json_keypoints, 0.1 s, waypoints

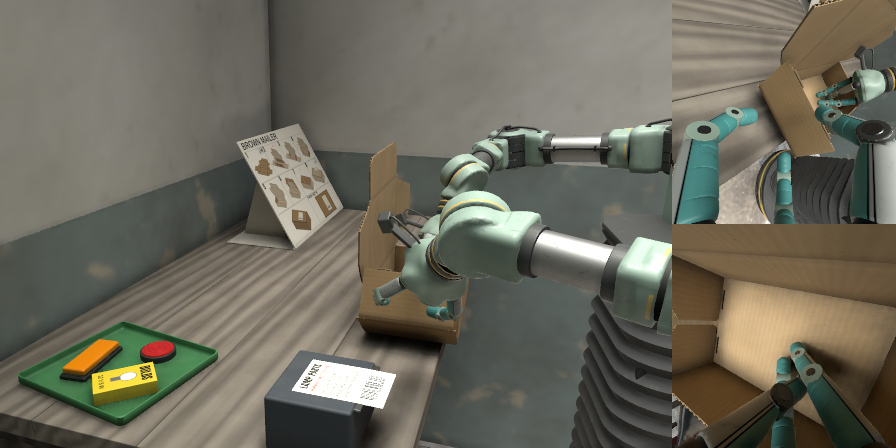R 547 -12 850, 27 43 -86, -35 -79 -50, 28, tips 0 34 130, 11 11 155, -14 8 155. L 563 240 954, 31 -72 -62, -7 -67 74, 72, tips 0 48 147, 36 -21 147, -36 -21 147. Base. Camera 534 1005 1286, 18 -94 -29, -98 -19 0
{"right": {"points": [514.4, -63.5, 953.6, 555.3, 6.8, 862.1, 538.4, -31.2, 838.0], "thumb": [0.0, 34.0, 129.8], "index": [11.1, 11.3, 155.4], "middle": [-14.3, 7.7, 155.1]}, "left": {"points": [525.8, 326.6, 1028.4, 560.0, 209.4, 988.3, 566.3, 270.4, 920.2], "thumb": [0.0, 47.5, 146.8], "index": [36.3, -21.2, 146.9], "middle": [-36.2, -21.0, 146.9]}, "base": [0.0, 0.0, 0.000]}

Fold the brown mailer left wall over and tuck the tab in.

{"right": {"points": [514.3, -64.3, 937.3, 557.0, 13.5, 849.5, 531.7, -40.9, 816.0], "thumb": [0.0, 33.4, 130.2], "index": [15.7, 34.9, 155.1], "middle": [-21.2, 15.0, 157.0]}, "left": {"points": [537.1, 354.5, 996.7, 576.7, 242.3, 958.8, 581.6, 283.8, 904.0], "thumb": [0.0, 38.6, 146.2], "index": [27.8, -16.1, 144.9], "middle": [-27.7, -15.9, 144.9]}, "base": [-0.1, -0.2, 0.000]}
